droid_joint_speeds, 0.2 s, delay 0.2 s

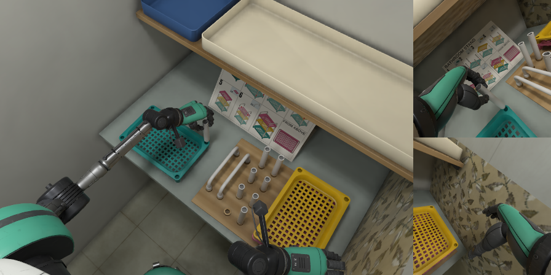R joints 13 13 -37 125 -42 -111 70, 419 -169 323, 30 -19 -94, 56 -76 33, 96, tips 15 -12 123, 21 106 124, 4 106 125, -13 107 122, -28 104 102. L joints 17 29 -6 76 53 -38 -28, 590 332 173, 33 -9 -94, -91 24 -34, 14, tips 15 -31 124, 24 -60 125, 6 -59 125, -10 -43 56, -22 -42 51. Torso joints 414. Camera 170 -72 1094, 36 34 -87, 68 -73 0

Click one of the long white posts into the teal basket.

[0.00, 0.00, 0.00, 0.00, 0.00, 0.00, 0.00, 0.00, 0.000, 0.000, 0.000, 0.000, 0.000, 0.000, 0.000, 0.000, 0.000, 0.000, 0.000, 0.000, 0.000, 0.000, 0.000, 0.03, 0.00, -0.02, -0.06, 0.00, -0.03, 0.00, 1.00, 0.000, 0.000, 0.000, 0.000, 0.000, 0.000, 0.000, 0.000, 0.000, 0.000, 0.000, 0.000, 0.000, 0.000, 0.000, 0.000]
